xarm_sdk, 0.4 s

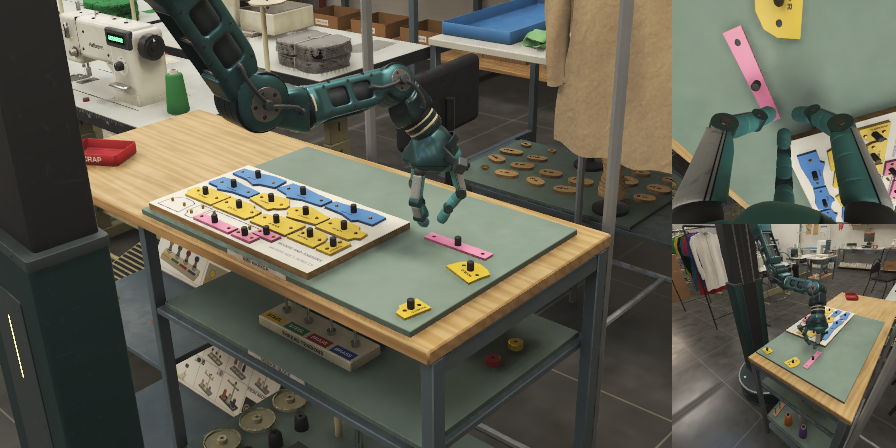R 537 -84 71, -4 0 -100, -72 70 3, 24, tips 0 -20 153, 17 10 152, -18 10 153. Base. Camera -480 -1097 725, 56 71 -42, 77 -64 -5
arm.set_servo_cartesian([536.6, -84.3, 71.1, 178.2, -1.6, -134.1])
arm.set_gripper_position(135)
arm.move_thumb(0.0, -20.0, 152.6)
arm.move_index(17.0, 9.8, 152.2)
arm.move_middle(-17.8, 10.3, 152.7)
base.move(0.0, 0.0, 0.0)

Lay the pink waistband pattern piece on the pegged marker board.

arm.set_servo_cartesian([563.4, -123.3, 67.4, 180.2, -0.3, -130.5])
arm.move_thumb(0.0, -20.1, 152.6)
arm.move_index(17.1, 9.5, 152.2)
arm.move_middle(-17.9, 9.8, 152.7)
